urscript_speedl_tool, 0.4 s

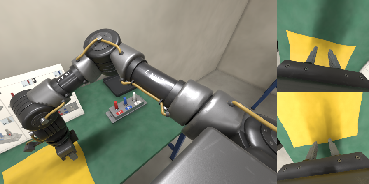R -270 527 212, 0 100 0, -62 0 78, 35. L -450 527 66, 0 100 0, -63 0 78, 36. Base. Camera 586, 0 67 74, 100 0 0

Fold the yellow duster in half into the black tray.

speedl(in_tool([0.001, -0.002, 0.091, -0.01, -0.02, -0.01]), a=5) # right
rq_move(173) # right
speedl(in_tool([0.000, -0.003, 0.089, 0.00, 0.00, -0.02]), a=5) # left
rq_move(171) # left
set_base([0.000, 0.000, 0.000])
